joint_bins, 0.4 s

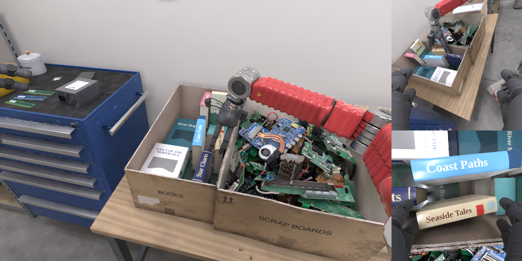R joints 53 64 -49 92 -110 78 -112, 569 -441 214, 30 5 -95, 67 -72 17, 126, tips 19 -72 147, 18 72 146, -18 72 147, -18 -71 147. L joints 74 28 -36 84 -70 94 -154, 530 62 502, -15 -81 -57, -88 38 -30, 126, tips 18 74 147, 18 -74 147, -18 -74 147, -18 74 147. Torso joints 450. Camera 103 -46 688, 68 -42 -60, -53 -85 0

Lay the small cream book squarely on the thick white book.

140 123 130 128 126 146 151 250 128 130 128 128 125 128 128 125 128 128 128 127 128 128 128 128 128 128 128 255 128 128 128 128 128 128 128 128 128 128 128 128 128
